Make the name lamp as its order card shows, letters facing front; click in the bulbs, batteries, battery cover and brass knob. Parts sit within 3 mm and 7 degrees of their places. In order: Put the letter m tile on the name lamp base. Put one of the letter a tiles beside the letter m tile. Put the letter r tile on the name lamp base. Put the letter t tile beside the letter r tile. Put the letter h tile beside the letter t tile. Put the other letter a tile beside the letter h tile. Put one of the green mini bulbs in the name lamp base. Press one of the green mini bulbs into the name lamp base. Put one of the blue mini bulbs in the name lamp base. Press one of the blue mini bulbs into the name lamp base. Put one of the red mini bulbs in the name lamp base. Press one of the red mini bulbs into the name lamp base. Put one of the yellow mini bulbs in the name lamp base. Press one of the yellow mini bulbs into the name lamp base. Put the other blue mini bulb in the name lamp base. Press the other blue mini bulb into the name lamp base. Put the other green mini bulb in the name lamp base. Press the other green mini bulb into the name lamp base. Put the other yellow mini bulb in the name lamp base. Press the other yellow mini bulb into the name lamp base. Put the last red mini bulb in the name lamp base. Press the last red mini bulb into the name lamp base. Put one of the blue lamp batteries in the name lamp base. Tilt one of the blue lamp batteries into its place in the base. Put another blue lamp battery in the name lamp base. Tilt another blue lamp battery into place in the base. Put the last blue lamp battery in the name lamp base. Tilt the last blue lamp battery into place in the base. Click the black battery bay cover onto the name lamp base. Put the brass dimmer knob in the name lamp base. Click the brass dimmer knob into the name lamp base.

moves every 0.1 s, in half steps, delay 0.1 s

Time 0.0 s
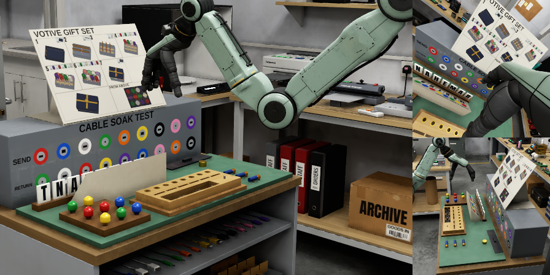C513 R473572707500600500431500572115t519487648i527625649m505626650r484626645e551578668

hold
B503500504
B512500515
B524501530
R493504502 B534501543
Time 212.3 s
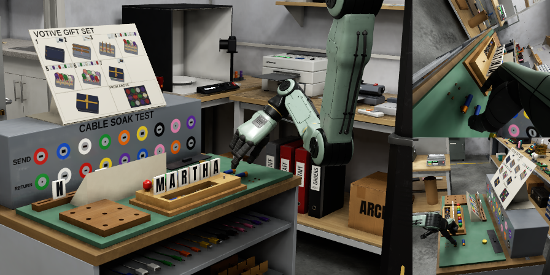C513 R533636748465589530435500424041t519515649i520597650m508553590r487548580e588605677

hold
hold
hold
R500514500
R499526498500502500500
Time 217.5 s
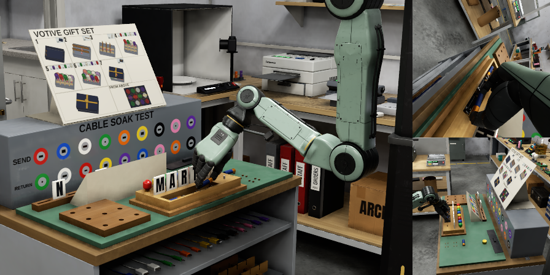C513 R505636700474588540437516424027t520524648i519587650m508554576r487551567e598607652

hold
hold
hold
R500498500t500506499i501494499
R500494500t499500500i500499500
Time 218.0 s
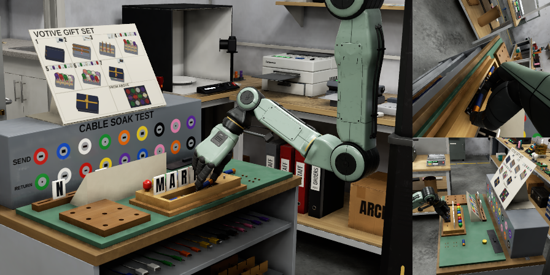C513 R505637700474588540437516424027t519524648i519587650m508554576r487551567e598607652

R501490502492500506500t500499500i500501500
R502488507485500514500
R502490509482502518500t500499500i500501500
R502492507483502516500i500501500
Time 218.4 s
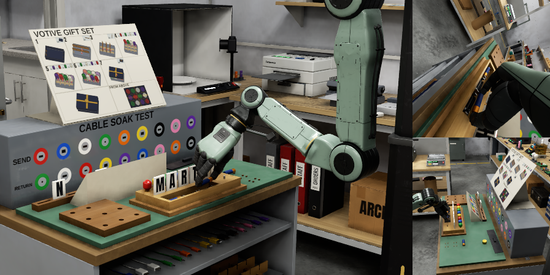C513 R505635700468589533436506423030t519522648i519589650m508554576r487551567e598607651

R503496505489500509500t500495500i500505500m500500501r500500501
Ri500505500m500499506r500498506
Rt500498500m500500507
Rm500500507r500499506
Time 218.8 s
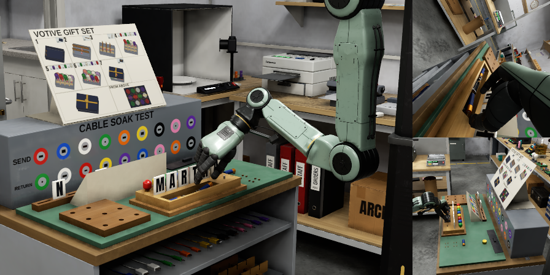C513 R505634701463589527436496423036t519517648i519593650m508553580r487550571e597607651

Rt500503500i500498500m500500508r500499508
Rt500506500i500494500
Rt500509500i500491500
Rt501511500i501490500
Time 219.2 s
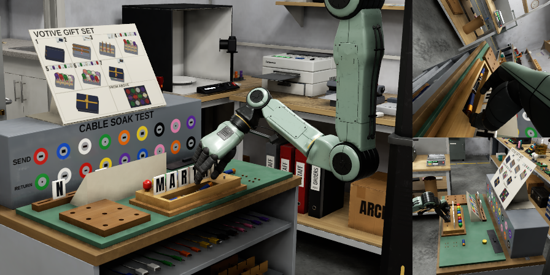C513 R505634701463589527436497423030t519522649i519590650m508553589r487548579e597607651

Rt500510500i501489500m500500501
Rt500509500i501489500
Rt500509500i500495500
Rt500503500i500495500
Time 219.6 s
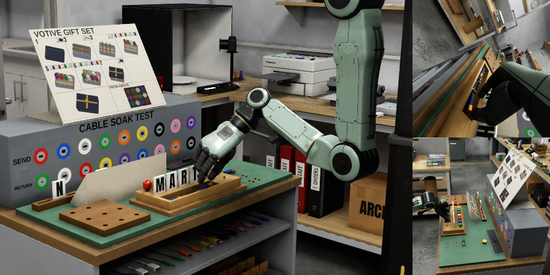C513 R505634701463589527436497423011t519534649i521577650m508553590r487548580e597607651

Rt500503500i500497500
Ri500496499
Rt500506498i501493498m500500498r500500498
Rt500502500i500501500m499500500r499500500
